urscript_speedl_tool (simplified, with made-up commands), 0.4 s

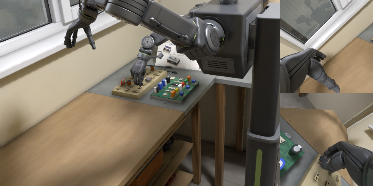R -62 719 1565, -11 99 6, -51 0 -86, 10, tips 13 28 104, 20 50 105, 5 51 105, -8 33 51, -18 33 46. L -240 380 1190, 0 100 0, 86 0 -51, 81, tips 13 10 103, 18 -89 104, 3 -90 105, -11 -90 102, -24 -88 86. Base. Camera 796, -4 44 90, 100 9 0

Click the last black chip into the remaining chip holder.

right: speedl(in_tool([0.174, -0.129, -0.024, 0.00, 0.00, 0.00]), a=5)
right: rq_move(255)
right: set_thumb([0.000, 0.000, 0.000])
right: set_index([0.000, 0.000, 0.000])
right: set_middle([0.000, 0.000, 0.000])
right: set_ring([0.000, 0.000, 0.000])
right: set_little([0.000, 0.003, -0.003])
left: speedl(in_tool([0.001, 0.001, -0.001, 0.00, 0.00, 0.00]), a=5)
left: rq_move(0)
left: set_thumb([0.000, 0.000, 0.000])
left: set_index([0.000, 0.000, 0.000])
left: set_middle([0.000, 0.000, 0.000])
left: set_ring([0.000, 0.000, 0.000])
left: set_little([0.000, 0.000, 0.000])
set_base([0.000, 0.000, 0.000])
